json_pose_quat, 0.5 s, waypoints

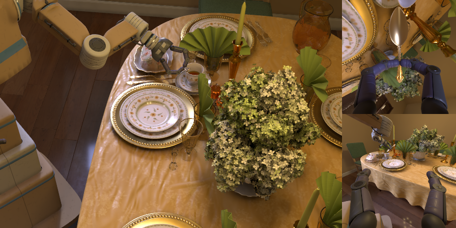R 272 -24 242, 31 95 -7, 95 -31 -2, 126, tips 0 -74 146, 0 74 147. L 395 670 184, 75 40 -53, -4 82 57, 0, tips 0 9 129, 0 -7 130. Camera 1383 -291 1396, -51 46 -73, 65 76 3
{"right": {"position": [0.272, -0.024, 0.242], "rotation": [0.406, -0.597, -0.424, -0.547], "gripper": 0.126, "thumb": [0.000, -0.074, 0.146], "index": [0.000, 0.074, 0.147]}, "left": {"position": [0.395, 0.670, 0.184], "rotation": [0.396, 0.106, 0.868, 0.281], "gripper": 0.000, "thumb": [0.000, 0.009, 0.129], "index": [0.000, -0.007, 0.130]}}

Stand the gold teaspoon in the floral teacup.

{"left": {"position": [0.385, 0.777, 0.185], "rotation": [0.451, -0.150, 0.839, 0.264], "thumb": [0.000, 0.007, 0.128], "index": [0.000, -0.003, 0.128]}}
